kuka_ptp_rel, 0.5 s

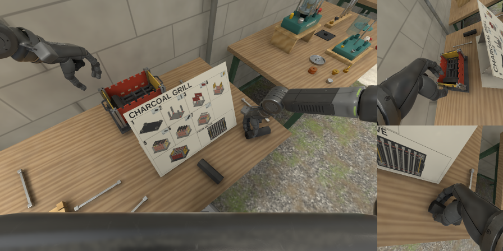R joints 81 46 -121 88 76 -44 37, 431 -276 806, -43 -11 -89, 87 22 -45, 29, tips 15 23 124, 24 66 126, 6 67 125, -10 41 62, -21 40 56. L joints 113 75 -109 117 84 -55 21, 441 300 1103, 0 0 -100, -92 40 0, 40, tips 15 -20 124, 24 -74 125, 6 -75 126, -10 -40 66, -21 -39 60. Torso joints 379. Base. Head 0 58. Camera 61 1 1457, 53 0 -85, 0 -100 0

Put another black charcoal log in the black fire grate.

R: PTP_REL {A1 1.98, A2 1.24, A3 0.54, A4 1.62, A5 1.42, A6 -1.88, A7 -2.28}
R: GRIP(14.2)
R: SET_ring({ring_x 0.1, ring_y -0.1, ring_z -3.0})
R: SET_little({little_x -0.5, little_y 0.6, little_z -2.8})
L: GRIP(40.0)
